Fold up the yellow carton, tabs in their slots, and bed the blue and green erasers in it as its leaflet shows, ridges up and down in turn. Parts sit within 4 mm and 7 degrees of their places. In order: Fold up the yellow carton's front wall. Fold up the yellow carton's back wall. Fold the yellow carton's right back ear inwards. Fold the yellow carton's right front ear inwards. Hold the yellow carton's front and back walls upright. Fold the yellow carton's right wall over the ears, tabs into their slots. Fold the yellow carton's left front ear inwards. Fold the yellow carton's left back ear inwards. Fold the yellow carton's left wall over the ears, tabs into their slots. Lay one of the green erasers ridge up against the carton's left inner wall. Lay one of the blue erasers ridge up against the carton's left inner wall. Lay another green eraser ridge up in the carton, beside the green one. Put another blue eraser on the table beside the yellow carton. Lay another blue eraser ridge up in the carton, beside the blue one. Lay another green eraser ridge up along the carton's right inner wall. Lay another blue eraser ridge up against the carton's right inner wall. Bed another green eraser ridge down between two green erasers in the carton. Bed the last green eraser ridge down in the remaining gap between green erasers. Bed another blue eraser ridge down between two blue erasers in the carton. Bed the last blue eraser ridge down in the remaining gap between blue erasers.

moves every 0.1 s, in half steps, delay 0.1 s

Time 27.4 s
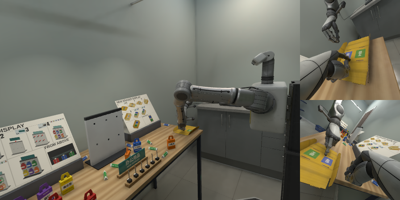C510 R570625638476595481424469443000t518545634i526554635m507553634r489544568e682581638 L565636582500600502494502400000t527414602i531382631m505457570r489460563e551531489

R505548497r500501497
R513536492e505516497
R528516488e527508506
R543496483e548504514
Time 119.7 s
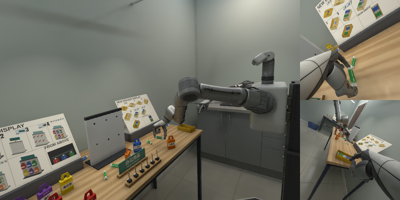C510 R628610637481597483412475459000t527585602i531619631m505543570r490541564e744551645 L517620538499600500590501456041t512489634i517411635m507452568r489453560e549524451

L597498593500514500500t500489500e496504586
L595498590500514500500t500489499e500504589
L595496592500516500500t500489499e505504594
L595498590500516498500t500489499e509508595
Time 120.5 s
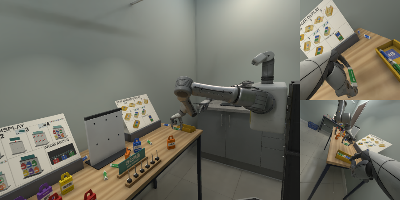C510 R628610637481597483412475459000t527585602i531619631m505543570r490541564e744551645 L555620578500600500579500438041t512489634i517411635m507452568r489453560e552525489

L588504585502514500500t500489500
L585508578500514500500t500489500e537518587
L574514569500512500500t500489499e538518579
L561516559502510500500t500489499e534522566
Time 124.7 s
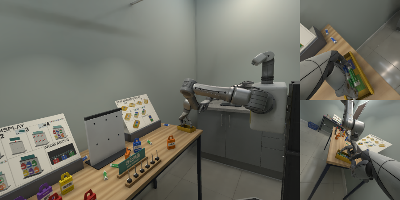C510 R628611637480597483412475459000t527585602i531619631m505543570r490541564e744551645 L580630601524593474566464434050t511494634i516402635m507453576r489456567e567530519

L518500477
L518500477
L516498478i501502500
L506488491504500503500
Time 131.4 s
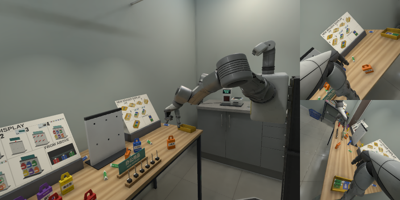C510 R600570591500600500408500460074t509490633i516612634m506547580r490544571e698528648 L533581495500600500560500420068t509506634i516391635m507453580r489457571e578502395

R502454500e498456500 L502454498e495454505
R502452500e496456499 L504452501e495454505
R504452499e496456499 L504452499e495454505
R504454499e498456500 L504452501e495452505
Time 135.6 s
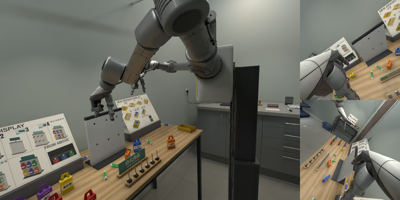C510 R469534531500600500429500430074t509490633i516612634m506547580r490544571e541491619 L441545417500600500585500447068t509506634i516391635m507453580r489457571e519465340

B556548537
B554546536
B552545535
B549542533
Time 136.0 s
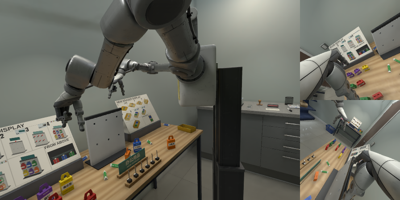C510 R437534505500600500437500423074t509490633i516612634m506547580r490544571e500491601 L421545389500600500590500456068t509506634i516391635m507453580r489457571e506465321

B546539531
B542536528
B539533525
B534529522
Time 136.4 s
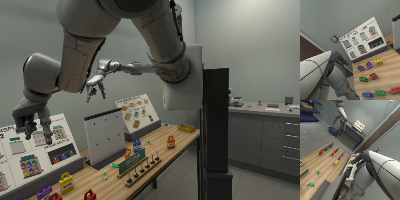C510 R413534483500600500443500418074t509490633i516612634m506547580r490544571e468491583 L407545365500600500593500463068t509506634i516391635m507453580r489457571e498465305

B530525520
B525521517
B520516513
B515512510
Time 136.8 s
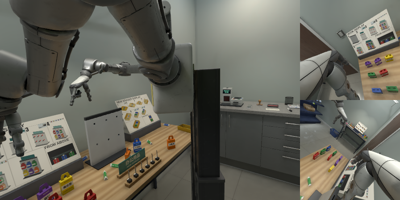C510 R400534468500600500447500415074t509490633i516612634m506547580r490544571e450491571 L400545351500600500595500468068t509506634i516391635m507453580r489457571e494465295

B510508507
hold
hold
hold
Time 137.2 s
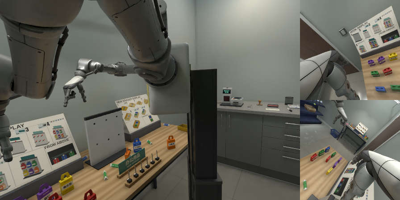C510 R397534465500600500448500414074t509490633i516612634m506547580r490544571e446491568 L398545347500600500595500469068t509506634i516391635m507453580r489457571e493465292

hold
hold
hold
hold
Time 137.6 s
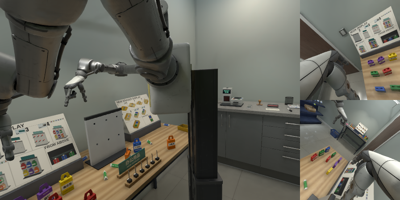C510 R397534465500600500448500414074t509490633i516612634m506547580r490544571e445491568 L398545348500600500595500469068t509506634i516391635m507453580r489457571e492464292

hold
hold
hold
hold
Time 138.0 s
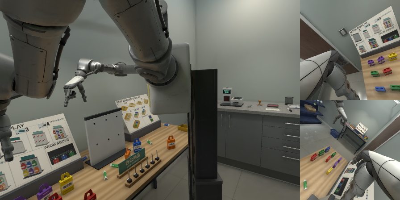C510 R398534465500600500448500414074t509490633i516612634m506547580r490544571e446491568 L399545348500600500595500469068t509506634i516391635m507453580r489457571e492465292

hold
hold
hold
hold
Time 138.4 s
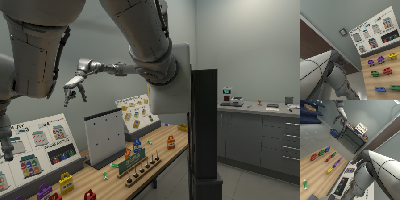C510 R397534465500600500448500414074t509490633i516612634m506547580r490544571e446491568 L398545348500600500595500469068t509506634i516391635m507453580r489457571e492465292

hold
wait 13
R503502509
R494514539500496500500
R484528574500492502500
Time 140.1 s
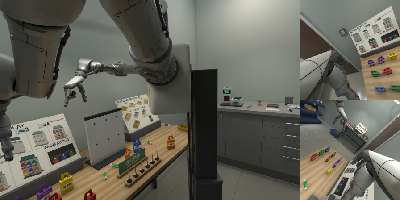C510 R397534466500600500449500414074t509490633i516612634m506547580r490544571e447492570 L398545347500600500595500469068t509506634i516391635m507453580r489457571e492465292

R476538599500488502500
R475542607502488502500
R475544605502488502500
R476546599502488502500
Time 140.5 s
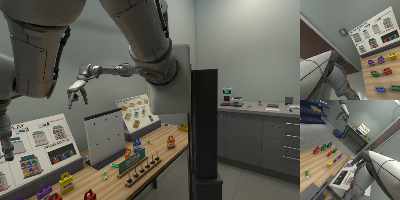C510 R392542486499600500456500410074t509490633i516612634m506547580r490544571e458493579 L398545348500600500595500469068t509506634i516391635m507453580r489457571e492465292

R477558590502490502500
R480572576502492500500
R486588550502494500500e508538503
R494600527e497544495
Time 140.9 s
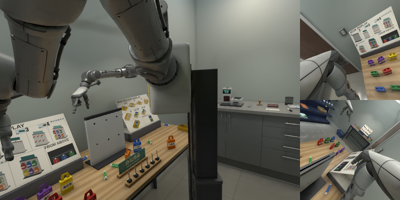C510 R386556503498600500462500407074t509490633i516612634m506547580r490544571e463499582 L398545348500600500595500469068t509506634i516391635m507453580r489457571e492464292

R498608510e493554491
R500610502e492556489
R501608496
R500608498
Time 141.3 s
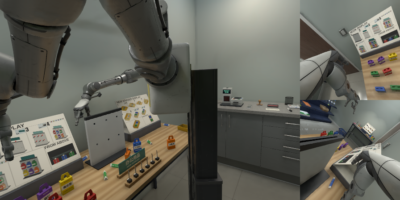C510 R385578505498600501463500407074t509490633i516612634m506547580r490544571e462510580 L398545348500600500595500469068t509506634i516391635m507453580r489457571e492465292

R500604498
R498600498500500502500
R499596496
R497590495
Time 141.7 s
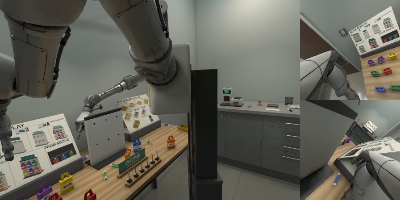C510 R385600505498600501463500407074t509490633i516612634m506547580r490544571e460522575 L398545348500600500595500469068t509506634i516391635m507453580r489457571e492465292

R497584495
R495580495e487544469
R495578495
R495570495
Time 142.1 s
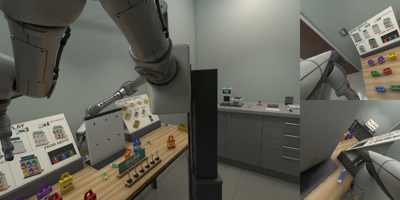C510 R383618504498600501463500407074t509490633i516612634m506547580r490544571e458532569 L398545348500600500595500469068t509506634i516391635m507453580r489457571e492464292

R499544496
R502514498
hold
R504498501
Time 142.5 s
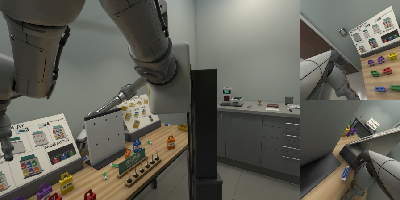C510 R383626503498600501463500407074t509490633i516612634m506547580r490544571e458536567 L398545348500600500595500469068t509506634i516391635m507453580r489457571e492464292

hold
hold
hold
R499514494
R496526487500498500500
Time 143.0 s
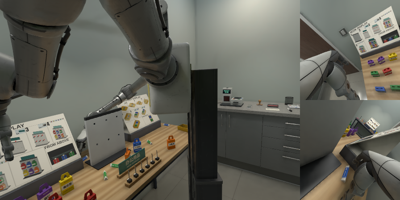C510 R382626503498600501463500407074t509490633i516612634m506547580r490544571e458536566 L398545348500600500595500469068t509506634i516391635m507453580r489457571e492464292

R498528488
R497520493
R500516498
R502512500
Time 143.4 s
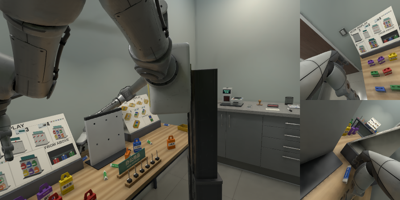C510 R381631501498600501464500407074t509490633i516612634m506547580r490544571e456540563 L398545348500600500595500469068t509506634i516391635m507453580r489457571e492464292

R504508501
R502508500
R502510500
R502510500
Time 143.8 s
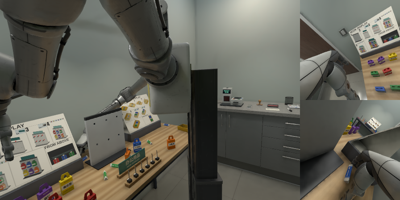C510 R382634501498600501464500407074t509490633i516612634m506547580r490544571e456541562 L398545348500600500595500469068t509506634i516391635m507453580r489457571e492464292

hold
hold
hold
hold
hold
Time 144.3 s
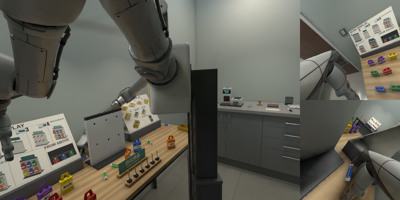C510 R382635501498600501464500407074t509490633i516612634m506547580r490544571e456542562 L398545348500600500595500469068t509506634i516391635m507453580r489457571e492464292

Rt500503501i500496501
Rt501507501i500492501
R502498502t502510501i500489501
Rt502511500i500489500
Rt502510500i500490500
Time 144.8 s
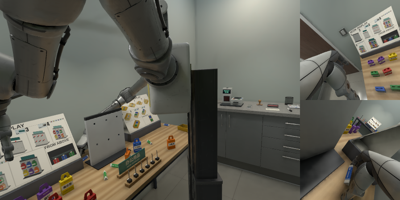C510 R381635501498600501464500407057t510501634i516600635m506547580r490544571e456542562 L398545348500600500595500469068t509506634i516391635m507453580r489457571e492464292

Rt502510500i500490500
Rt502510500i500494500
Rt501504500i500495500
Rt499500500i500498500
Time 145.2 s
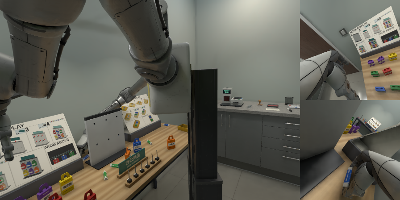C510 R381635501498600501464500407044t512510634i516592635m506547580r490544571e456542562 L398545348500600500595500469068t509506634i516391635m507453580r489457571e492464292

Rt500504500i501493500m500500499r500500499
Rt500509500i501489500m500500496r500500497
Rt500512500i501488500
R504500503t500512499m500500497r500500497
Rt500511499i500488499m501500497r500500497
